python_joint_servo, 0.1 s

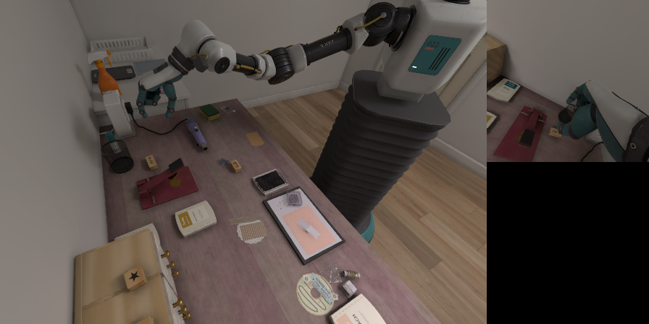R joints 41 56 67 24 -69 30, 507 -724 285, 18 -12 -98, 63 -75 21, 28, tips 15 17 124, 15 76 125, 6 43 75, -10 40 66, -22 39 60. Torso joints 324. Camera 930 -350 635, -68 -18 -71, -31 95 5
arm.servo_j([0.711, 0.977, 1.176, 0.425, -1.196, 0.523])
arm.gripper.move(0.028)
arm.move_thumb(0.015, 0.017, 0.124)
arm.move_index(0.015, 0.076, 0.125)
arm.move_middle(0.006, 0.043, 0.075)
arm.move_ring(-0.010, 0.040, 0.066)
arm.move_little(-0.022, 0.039, 0.060)
torso.move(0.324)

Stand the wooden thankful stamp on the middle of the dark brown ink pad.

arm.servo_j([0.953, 0.924, 0.913, 0.275, -1.123, 0.366])
arm.move_thumb(0.015, 0.018, 0.124)
arm.move_middle(0.006, 0.044, 0.075)
arm.move_little(-0.021, 0.039, 0.060)
